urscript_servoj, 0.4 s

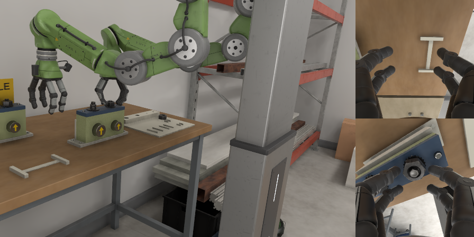R joints -30 12 47 49 129 141 -88, 496 64 143, -7 4 -100, -44 -90 0, 44, tips 18 -30 146, 18 30 146, -18 29 146, -18 -29 146. L joints 21 -5 59 61 115 154 95, 487 352 164, -1 0 -100, -100 -1 1, 70, tips 18 43 146, 18 -43 146, -18 -43 146, -18 43 147. Torso joints 832. Base. Camera -428 957 426, 54 -80 -25, -81 -58 9
servoj([-0.5243, 0.2067, 0.8142, 0.8525, 2.2580, 2.4667, -1.5297]) # right
rq_move(167) # right
set_thumb([0.018, -0.030, 0.146]) # right
set_index([0.018, 0.030, 0.146]) # right
set_middle([-0.018, 0.029, 0.146]) # right
set_ring([-0.018, -0.029, 0.146]) # right
servoj([0.3624, -0.0885, 1.0214, 1.0703, 2.0072, 2.6821, 1.6568]) # left
rq_move(114) # left
set_thumb([0.018, 0.043, 0.146]) # left
set_index([0.018, -0.043, 0.146]) # left
set_middle([-0.018, -0.043, 0.146]) # left
set_ring([-0.018, 0.043, 0.147]) # left
set_torso([0.832])
set_base([0.000, 0.000, 0.0000])

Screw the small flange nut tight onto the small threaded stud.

servoj([-0.5320, 0.1748, 0.9917, 0.6285, 2.2287, 2.4095, -2.4180]) # right
rq_move(168) # right
set_thumb([0.018, -0.031, 0.146]) # right
set_index([0.018, 0.029, 0.146]) # right
set_middle([-0.018, 0.029, 0.147]) # right
set_ring([-0.018, 0.044, 0.147]) # left
set_base([0.000, 0.000, -0.0001])
